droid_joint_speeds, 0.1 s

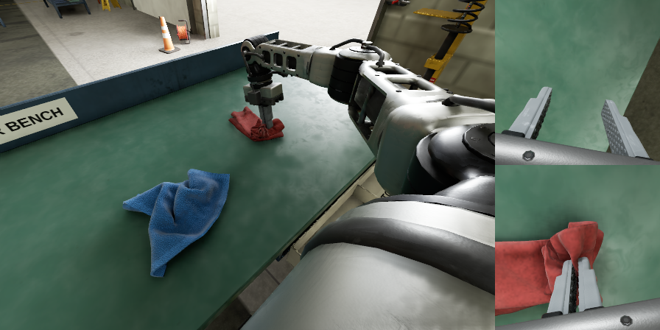R joints 77 53 -81 50 -97 100 -96, 468 -486 261, -28 -1 -96, -96 -5 28, 5. L joints 122 64 -107 116 -72 95 -38, 372 273 431, 0 0 -100, -100 -1 0, 59. Torso joints 362. Base. Head -43 46. Camera 99 -55 656, 51 -48 -72, -68 -73 0

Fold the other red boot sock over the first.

[0.03, -0.14, -0.02, -0.25, -0.01, 0.04, -0.16, 0.97, 0.00, 0.00, 0.00, 0.00, 0.00, 0.00, 0.00, 0.47, 0.000, 0.000, 0.000, 0.00, 0.00, 0.00]
